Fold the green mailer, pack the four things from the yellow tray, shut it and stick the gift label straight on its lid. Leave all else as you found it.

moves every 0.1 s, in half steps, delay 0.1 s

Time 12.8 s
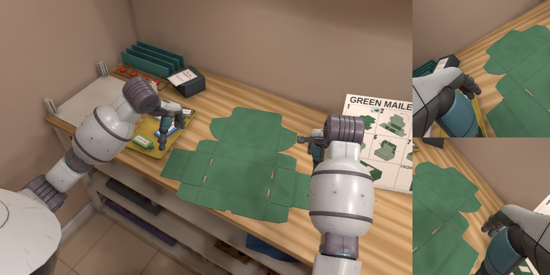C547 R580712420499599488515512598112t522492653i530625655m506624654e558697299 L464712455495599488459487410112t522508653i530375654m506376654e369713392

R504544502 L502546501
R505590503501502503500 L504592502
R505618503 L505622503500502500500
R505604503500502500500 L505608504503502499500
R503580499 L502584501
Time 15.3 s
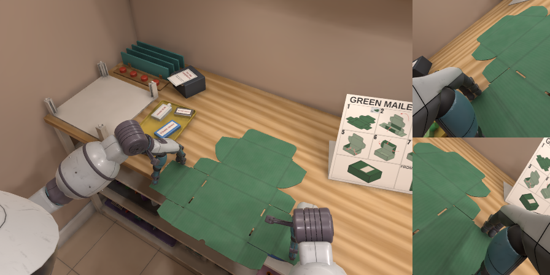C547 R563737371496600492542509590111t522492654i530624654m506623654e551724246 L460738436494600494435491425110t522508653i530377655m506378655e349724376

Rm499498501 Lm501502500
L500506496t500499500i500501500
Rm499499501 L508484493495508502500
Ri500500501 L517462488495516502500t500497500i500502500m501503500
L530462483497526501500t500496501m500501500
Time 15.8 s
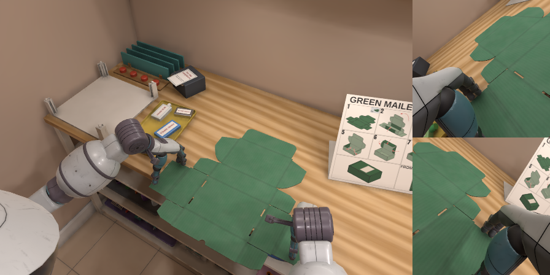C547 R563737372496600492542509590111t522492654i530624655m506623655e551724246 L462734434493599492430489430106t522506653i530378655m507380654e351722378

L540480477499532502500t500492501i500505501m499502500
Ri500501499m499500500 L546496473499538502500t500498500i500501500
R501504498 L548496474498538499500t499498500i500504500m500503500
R496472498 L546498473498538499500
R484438497497500501500m500499500 L546498473498538499500t500494501m500502500
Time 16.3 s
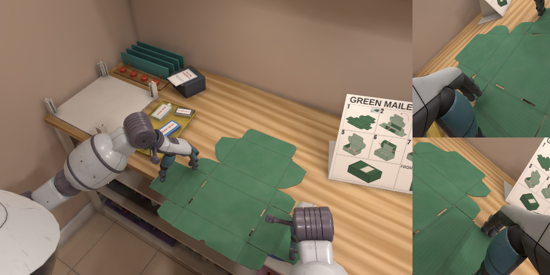C547 R562734371495599490542511590111t522492654i530624654m505623655e552723247 L473732428489599495411488456098t521501654i530383655m506383655e357720383

R453434497510502494500t500502501i500498501 L547496471499540497500t500501500
R418460496521506488500t500506501i500495501m501498500 L545496471499540497500t500498499i500503500m500504500
R393482493529506485500t500501500i500499500m501500500 L542498472500538500500i500504500m500505500
R388488493533506482500t500502500i500498500m500499500 L544496472500538500500i500504500m500505500
R385494494533504482500t500497499i500501499m500501500 L545496471498538499500t500496500i500504500m500504500
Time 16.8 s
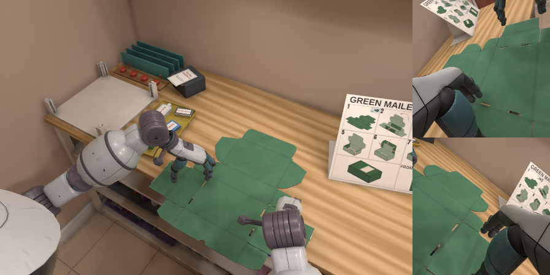C547 R543725371505599509546489588106t522495654i530622655m506622655e544729243 L484731421489599499402489486090t521498653i530387655m506388655e366718388

R383496495533504482500t500501500i500499500m500499500 L544496472499538497500t500494500i500504500m500504500
R383494495533506482500t500506501i500496501m500497500e422550467 L544496472499538497500t500494500i500504500m500504500
R383494495533506482500t500499500i501500500m500501500 L544498472498538499500t500495500i500504500m500504500
R383494495533504482500t500501500i500498500m500499500 L544496472500538500500t500496500i500504500m500503500
R383494495533504482500t500497499i500502499 L544500472500538500500t500493500i500503500
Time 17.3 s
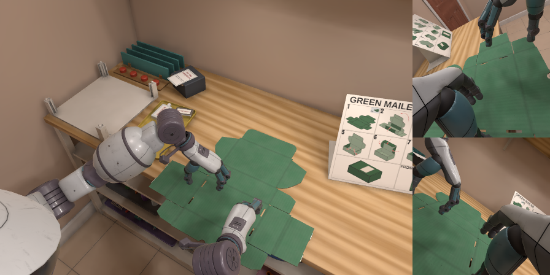C547 R512722371523590538546455577103t522496654i530619655m506621655e524742235 L496730413490599503403489523075t521490653i529394655m506394655e377715391

R385498494533506482500t500499500i499500500m500499500e395540461 L540512477501534498500t501484500i500509500m500505500
R396508495534506481500t500507501i500495501m500497500e402530451 L531528482498526499500t500499500i500502500m500502500
R428544492534504481500t500501500i500499500m500498500e428510419 L517542488498514499500
R463582493534500481500t500501500i500499500m500499500e454496401 L506548496
R499588515532498480500t500509501i500494501m500496500e482490427 L500546500
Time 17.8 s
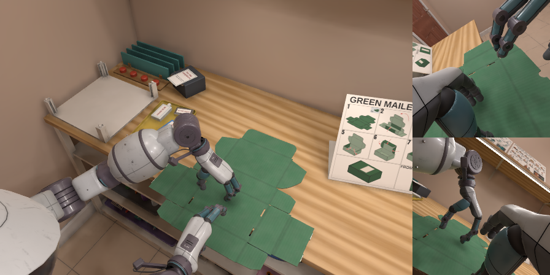C547 R495729370537573558540431560100t522498654i530618655m506618655e503747220 L501737410491599503408490538069t521487653i529397655m506397655e383716391

R521566539529496481500t500499499i500499500m500497500e496496476 L500542500
R525520545519498487500t500499499i500499499m500497500e506500510 L499538502
R519482534t500493499m500497500 L499538502
R518450527493502505500i500498499m500496500 Li501496501
R522444524481504513500t501506501i500499500m500499500 Lm499497501
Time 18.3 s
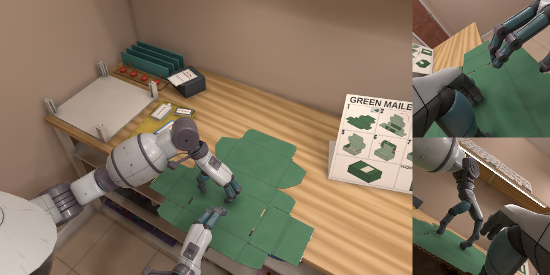C547 R500731378542562566534421552103t521490652i530614655m506613655e503747221 L502739410495600502408495538068t521487653i529400654m506399654e382718389

R526448528476510517500t500514502i500498501 Li501495501m499496501
R531458533476516517500e489518601
R536468535477524516500e475518612 Li501494501m499495501
R541474535477528516500t499508501i500499500m500499500e469514616 Li501493501
R544484537479530516500t499509501i500498500e482502618 Lm499495501
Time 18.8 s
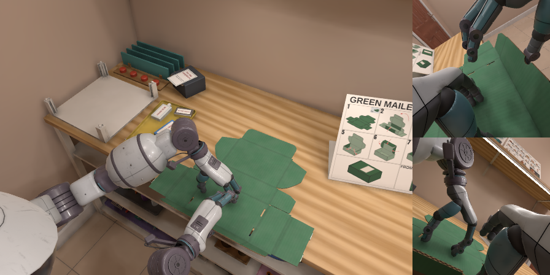C547 R507722384541579547553438558096t523496653i530612655m506613655e499751245 L502739410495600502408495538068t521487653i530399654m506398654e382718389

R549492541481530517500t498511501i500498500e507492616 Li501493501m500495501
R551506542482532518500t498513501i500497500m500498500e521484610 Li501493501
R551516542485532517500t498513501i500497500m500497500e524480598 Li501492501
R545524539487524514500t499507501i500500499m500499500e512484572 Lm499495502
R537530533489516513500t499505501i500502500e501490549 Li501492502
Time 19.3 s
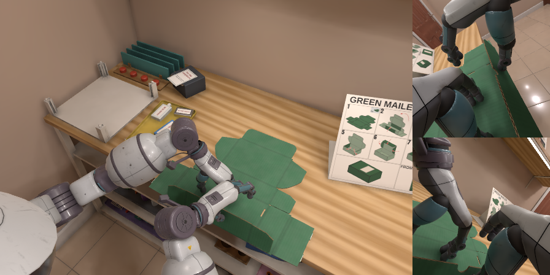C547 R518724393536590524576457548088t522501654i530609655m506610655e502748269 L502739410496600502408495538069t521487653i530399654m506397654e382718389

R523524522t500507501i500499500m500499500e496496527 Li501491502m499495502
R513514511t500508500m500498500e500498509 Li501491501
R509508504498500499500t500509500i500497500
Rt500510501i500498500m500498500 Li501490500
Rt501511501i500496500m500497500
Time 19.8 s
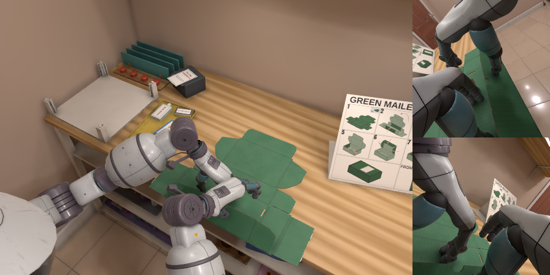C547 R519725394534592522578460548085t521502653i530607655m506609655e501747273 L502739410496600502408495538070t521487653i530399655m506396655e382718389

Rt501512501i500496500
Rt501513500i500496500m500497500 Li500489499
R498502499502496496500t501515500i500496500m500497500 Lm500496500
R475488483503484495500t501516499i500496499m500496499 Li500489499
R453480464504472491500t501501500i500505500m500502500e540500444 Li500488500
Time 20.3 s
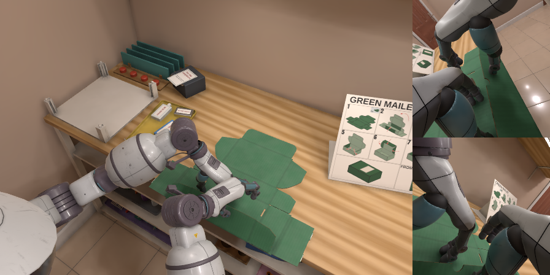C547 R516723392534591525574458552066t520515653i530600655m506603654e502748271 L502739410496600502408495538070t521487653i530398654m506396654e382718389

R444488451507468490500t501496500i500506500m500502500e551498420 Lm500497501
R449502445509468491500t501495500i500503500m500501500e548498405
R468508447507468495500t501495500i500503500m500503500
R489502453504466495500i500503500 Li500488500m500497502
R515494460503462499500t500496500i500505500m500505500 Li500487500
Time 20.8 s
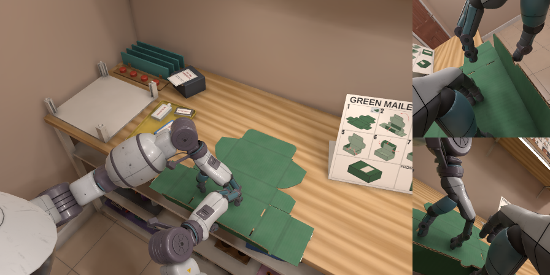C547 R507721380533586539556449566079t521508654i530607655m506608654e514746249 L502739410496600502408495538070t521487653i530398654m505396654e382718389

R532490465502460501500t500498500i500503500m500502500 L501524498
R542486467502460501500t500497500i500504500m500504500e615434408 L498490499
R544486468502462501500t500497500e617420408 L488462506504496511500i500489500m501498502
R542482467502462501500t500496500i500504500m500504500 L460452523503488508500i500502500m501500500
R537480464502460501500 L431462538502478505500i500509500m500503499
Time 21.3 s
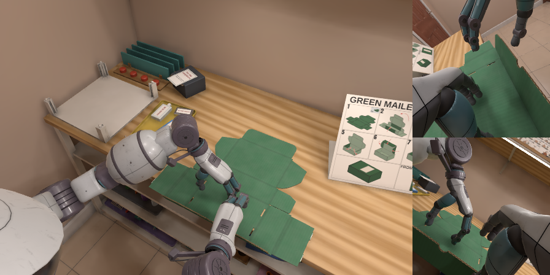C547 R517717372517585550528447580090t521503654i530613655m506613654e541730227 L497732413491600503406491533076t521488653i530388654m506394656e380715392

R535482464502460501500t500496500i500503500m500504500 L412480545501474503500i500510500
R537484464502460501500i500503500 L419492543500474500500
R541486466502460501500t500497500i500504500m500504500 L443510531500482500500i500503500
R537486469501464503500 L470524517499490502500
R525492481501478503500 L490532506
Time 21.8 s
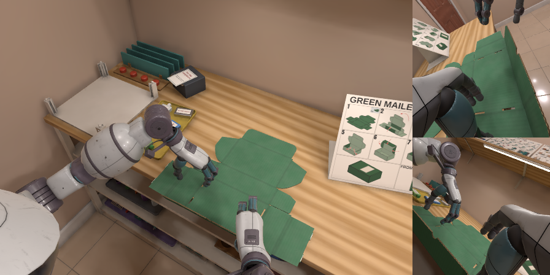C547 R524713365503584554503446584099t521498654i530618655m506618654e565698207 L482732421491600501402491518071t521488653i530397654m506396655e365715390

L496538503
L498542499
L497536501
hold
L499516502
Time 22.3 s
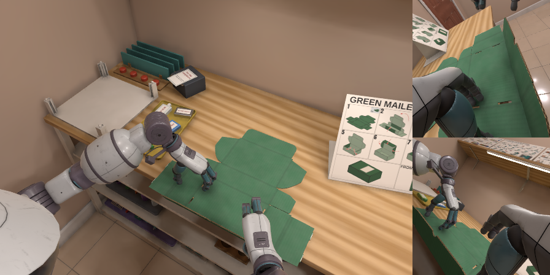C547 R525712363500584555500445584100t521498654i530619655m506618654e567694205 L482738421492600501402492518070t521488653i530397654m506397654e363716388

hold
hold
hold
Rt500498500i499502500m500489499 Li499498501
Rt500494499i496506499m500466487
Rt500491499i493509498m501445462
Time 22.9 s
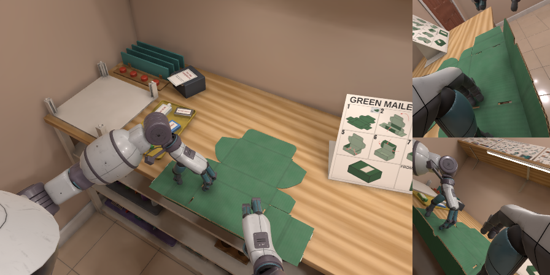C547 R525712363500584555500445584096t521496653i528621655m506602651e567694205 L482738421492600501402492518069t521488653i530398655m506397654e363717388

Rt500491499i493508498m502452447 Lm500498500
Rt500494499m502475456
Ri499501500 Li500497500
hold
Rm500500498 L500516500
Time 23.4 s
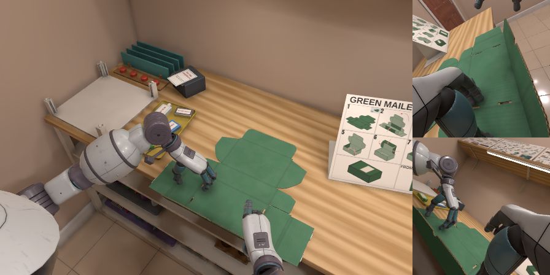C547 R525712363500584555500445584085t521486652i522629653m508554594e567694205 L482738421492600501402492518070t521488653i530398655m506396654e363717388

R502504501t501502501i500498501
R505516504t501504501i500496501m500500499 Li499497500
R506528505t500501500i499500500 Lm499499501
R506536505t500503501i499500500 Li499496501
R506534505t500505501i500499500
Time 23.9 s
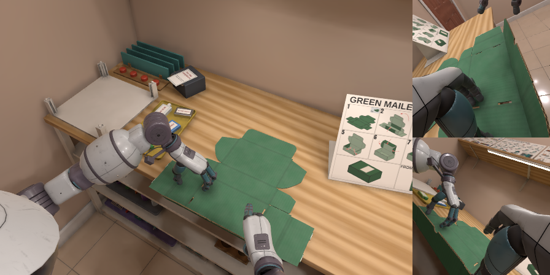C547 R526718364500584554500446584080t522490653i521626654m508554593e565696204 L482738421492600501402492518070t521488653i530398655m506397655e363717388

R508534506t500506502i501493502
R508534506t499499500i500498501 Li500495500
R508536506t500500499i500497500
R512534508t500502499i500497499
R523528517i500499499 Li500495500
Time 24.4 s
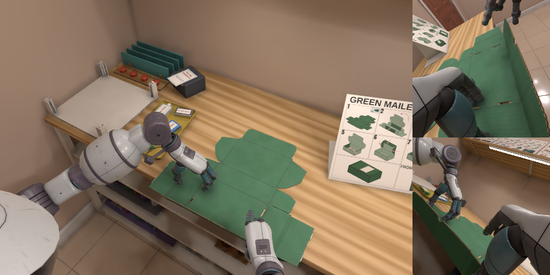C547 R528725365500584555500445584072t522494653i522618656m508554593e563699204 L482738421493600501402492518070t521488653i530398655m505397655e363717388

R534520532500498500500t500504500 Li500494500m500499500
R543510549500492500500t500506501i500498500
R545498564500486500500t500501500i499500500
R528486576500482500500t499500500e546466575
R501480580500478500500i500501500e533486584
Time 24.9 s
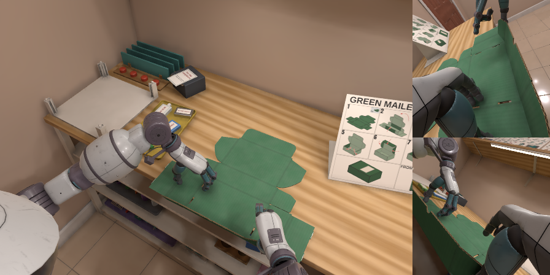C547 R536726378496584554493445583070t522496653i521618655m508554593e570694216 L482738421492600501402492518071t521488653i530397655m506396654e363717388

R470482577499476502500e520502587
R453488566497476501500
R437498554492478498500t500503500
R428508539485478495500t501504500 Lm500501500
R422520520478478494500
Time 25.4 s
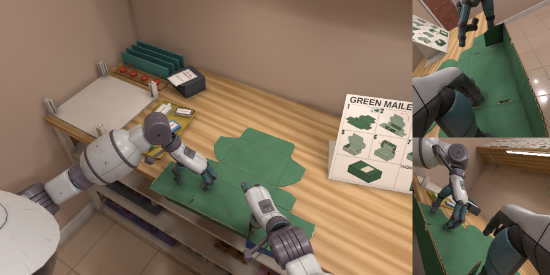C547 R521725393486588546473452584068t520498653i521618655m508554593e575694237 L482738421492600501402492518071t521488653i530397655m506396654e363717388

R427522505477478493500
R435526491478476494500
R451522487483478494500
R474514490490486497500
R491506496496494500500t503500501
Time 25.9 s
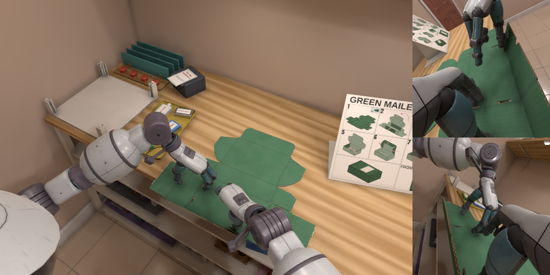C547 R508729391485594531457465583066t518500653i521618655m508554593e577691249 L482738421492600501402492518071t521488653i530396655m506396654e363717388

Rt505499501 Li500496499
Rt505498501
R509500504503504504500t506497500 Li500496500m501501501
R532488511511516505500
R558476514518526509500t502499500i500499500
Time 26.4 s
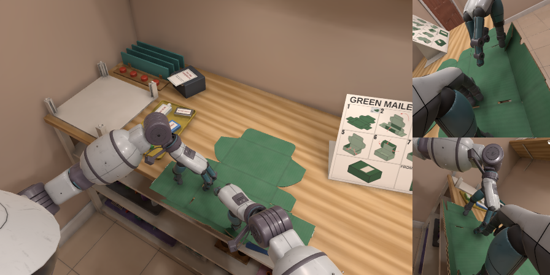C547 R512727392485592535463461584067t524499654i521618655m508554593e577691248 L482738421493600501402493518071t521488653i530396654m506396654e363717388

R569470509522526510500t499502500i500497500
R569470500523522509500t498510501i500490501m500500497 L498516499
R560468491522518506500t499520501i501481502m500499496 Li500497500m500502501
R550464488516514503500t500520500i501481501m500500496 L498504499
R537456487510512503500t501523498i502479498m500500496 L499470502i499497501
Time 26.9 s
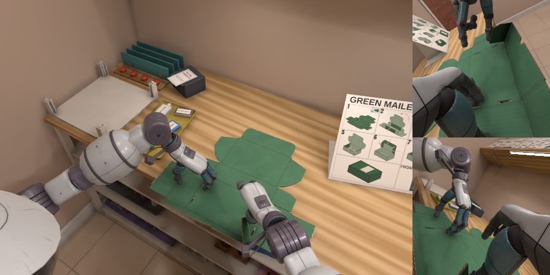C547 R526719391486585551478447582040t522516655i522599657m508554589e575692234 L482738421492600501402492518072t521488653i530395654m506397655e363717388

R528450489504508502500t500491499i499514498m500500499 L506444510500498504500t500497500i500503500m500503500
R522448486500508500500i498517498m500500505 L527446531501490503500t500495500m500501499
R522454486t499487499i499511499m500500506 L545476546501484503500t500499500i500499500m500501499
R528470493497502496500 L556496555499482502500t500498500i500501500m500502500
R534486503495494497500t500502499i500498500 L552504554500484500500t500498500i500505500
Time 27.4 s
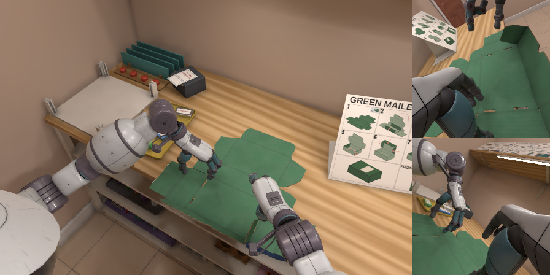C547 R534707388489585552482447583050t521510653i522607654m508554593e578687230 L491730430490599500401490507066t522484653i530396655m506400654e373712394

R540510513489484495500t500503498i500496498 L536518537500488500500i500505500
R547526518484476492500t500506500i500494500m500500499 L517528519t500498500i500501500m500501500
R552534521482474491500t500501500i500499500m500501500 L505536504t500489499i500505500m500504499
R551536522482474491500t500501497i500497494m500500501 L499538502t499500500i500502500m500501500
R551540524482472491500t501502493i501496492m500500501 L500540500t500503500m500499500
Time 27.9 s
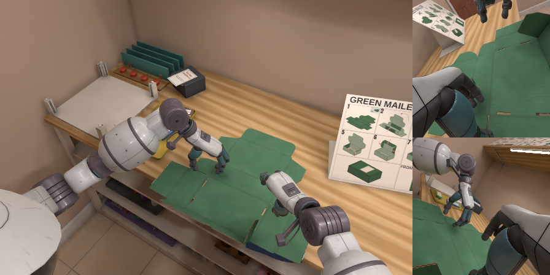C547 R545715393486592538462460583042t522515650i522600650m508555593e583676238 L494737434489599500401489504056t521479653i530402655m506403654e377713393

R548540525482472491500t500503493i501496492 L500534500
R546540524485474490500t500502494i501497492e497506563 L500522500i500499500
R542542524485474490500t501505491i501496492
R540544528485476490500t502505490i502496492 Li500497501
R535546528482476491500t501505491i501496495 Li500496501m499498501
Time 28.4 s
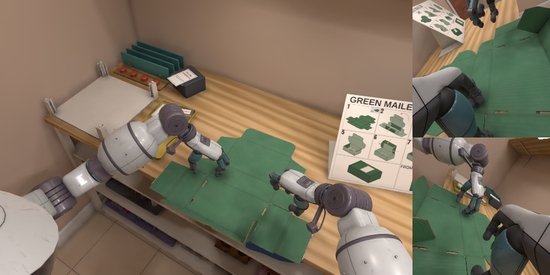C547 R555724397486596524442473577032t523522638i524593638m508554593e582678254 L494739434492600500400492503059t521483653i530404654m506403654e377714392

R535546528482478491500t501504495i501497497 Li500495501
R532548526485478490500t500504498i500497499
R525556521488482492500 Li500494501
R517562515491488496500t500500501i500499500 Lm500498501
R511560510495494497500t501503499i501494499m500500498e490512526 Li500493501
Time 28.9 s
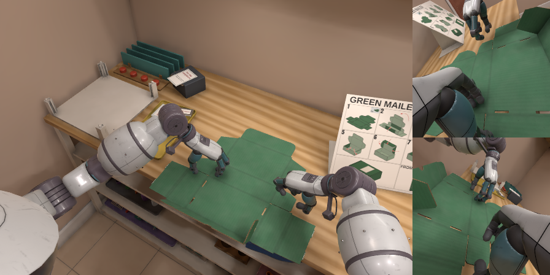C547 R562737402489599510428485568025t524526633i525589635m508554593e578682271 L494739434492600500400492504059t521483653i530404654m506402654e376714392

R505548504t500501500i500499500m500500499 Lm500497501
R501526503
R502510501m500500501 Li500492501
Li500492501
hold
R499506506 Li500492500
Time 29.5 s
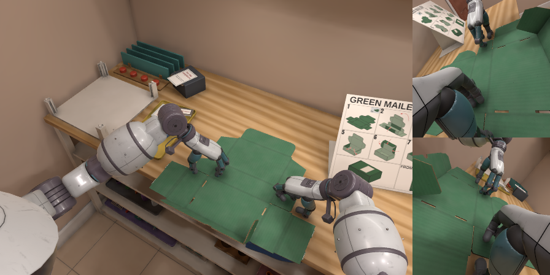C547 R562743402490599509427486567022t524528632i525588635m508554593e577683272 L494738434492600500400492504060t521483653i530403655m506401655e376715392

R491504520500498500500 L505520498i500491500
R484502530500496500500t500499501 L508520497
R483502527t500499501
R489502515 Li501489501
R489502508t500502500 L504520497500500504500
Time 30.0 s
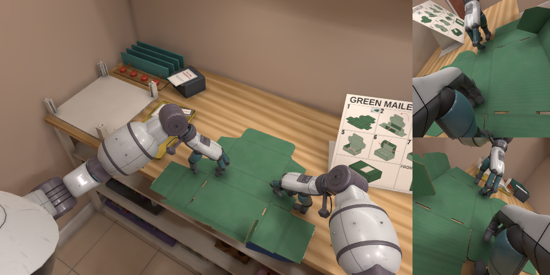C547 R560742406490599509426487566026t524525634i525588635m508554593e576683276 L495739434492600500400492503059t521483653i530404654m506403654e377715392

R490500506 Li501488501m500496501
R492498507t501504499
R492490507t501505498 Li501487501m500495500
R489470510t501506497
R480452515t501507496 Li501486501m500496501
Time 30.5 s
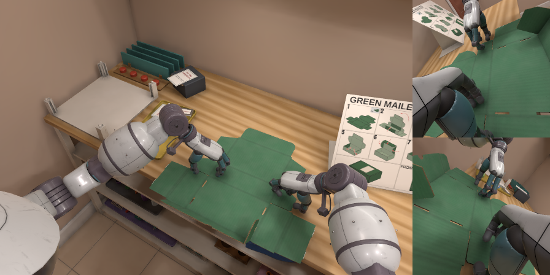C547 R560739406490599509426487566028t523523636i525588635m508554593e576682277 L495739434492600500400492503060t521483653i530404654m506400654e377715392

R465442523t502508496e505476513
R449446533t502509496e503478521 Li501485501
R435460540e496486531 Lm500499500
R430486544t501507498e490500535
R430510544e483510536 Lm500501500
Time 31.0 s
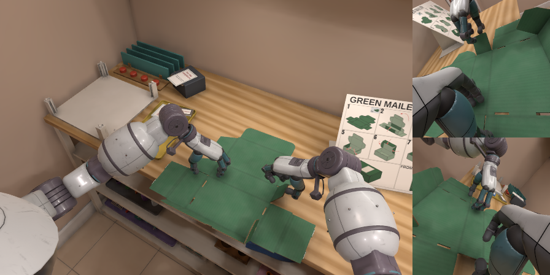C547 R549726412490599509426487566020t524531630i525588635m508554593e576677283 L495738434492600500400492503063t521483653i530400655m506398655e377715392

R436532540t500501501e479518534 Lm500502500
R449552533t499497503e477526529 Li500490500m500503500
R462566528t499496504e476532522 Li500490499
R474566517t499496503e480532515
R487556509t499496503e484524506 Li500490500
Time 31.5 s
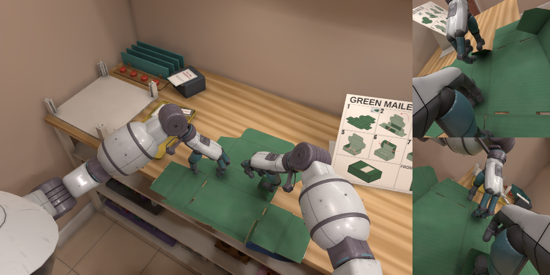C547 R536736421490599509426487566020t525531632i525588635m508554593e571683290 L495738434493600500400493504061t521483653i530401655m506401655e377715392

R496534505t500496502
Rt500497501
hold
Li500491500
R506498501t500498502
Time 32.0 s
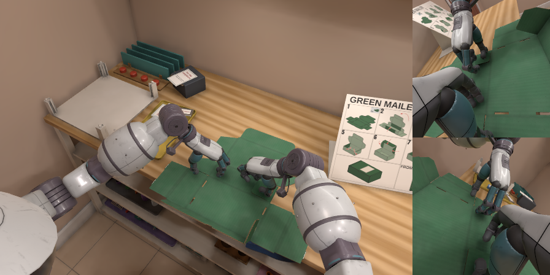C547 R534740421490599509426487566023t524528633i525588635m508554593e570684290 L495738434492600500400492503061t521483653i530401654m506401654e377715392

R515462496
R528424489t500498501 Li500491501
R541404480e532456475
R544420477499504502500t500501499e530458470 L500506500
R532454489501518503500 L500466500m500499500
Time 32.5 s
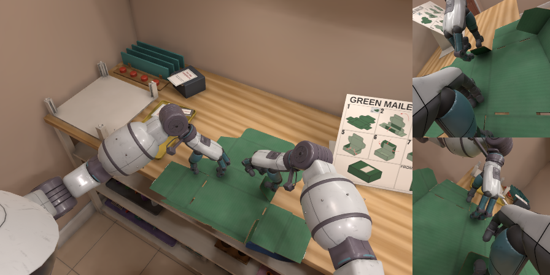C547 R540726418490599510426486566025t524526634i525588635m508554593e575677286 L495738434493600500400493504061t521483653i530401655m506402655e377715392

R514482502502530501500t500501499 L501422498
R500498504502536501500 L496398494502498501500i500504500
R497496505504538502500 L484408481503494495500t500503500m500497500
R497498507504540502500 L473436465503488484500i500505499
R497498507504540500500e510490478 L462460453504482478500t500504500i500500499m500496500
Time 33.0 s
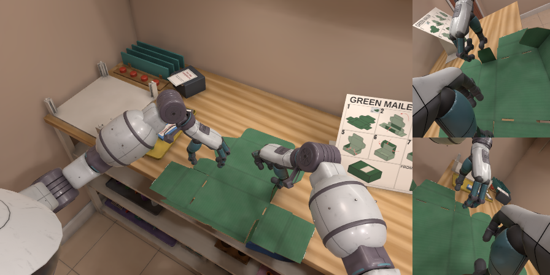C547 R543721418492599513447485584023t524527633i525588635m508554593e578675278 L494720431494600501400494501066t521484653i530397655m506400655e375711395

R496498509504538500500 L456476448506480474500t500504500i500498500m500497500
R496496509504538500500 L455478445507480472500t500502500i500499500
R498500508504538502500 L456480444505480471500t500504500i500496500m500496500
R498498508504538500500 L457480442505480471500t500502500i500499500m500498500e425548429
R498498508504538500500 L457480442505480471500t500505500i500496500m500496500e429548422
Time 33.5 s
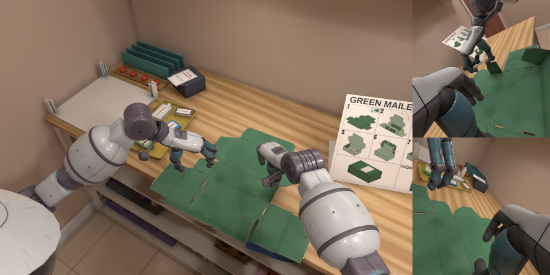C547 R543720421496598518479482596023t524527633i525588635m508554593e579676275 L484712418517598507403518483074t521489653i530394655m506394654e354721381

R497500507503538499500 L457482442507480472500t500502500i500499500m500499500e431546416
R496500509503538499500 L456484444507480472500t500504500i500496500m500496500e435542409
R498516508503534499500 L459494447506480474500t500501500i500499500m500499500e440544398
R499550506503522499500e485532504 L462506453505482476500t500504500i500496500m500496500
R499586502e483538499 L466520459506482478500t500502500i500499500m500499500
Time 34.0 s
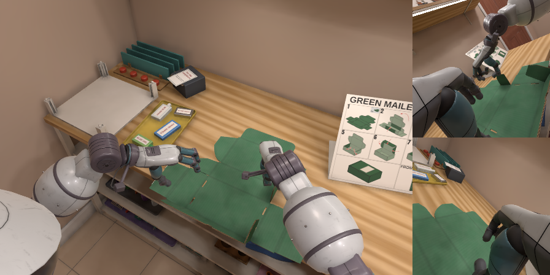C547 R543723423502598521511479597023t524527633i525588635m508554593e576682277 L473708404540590518416544468082t521493653i530391655m506391654e339732358

R500600500e483542494 L470534466506484478500t500505500i500496500m500496500
R501588498e483538494 L475536473505486480500t500507500i500493500m500493500
R498568499 L485524484t500507500i500493500m500493500
R498546499 L494508495502496496500
R500524500
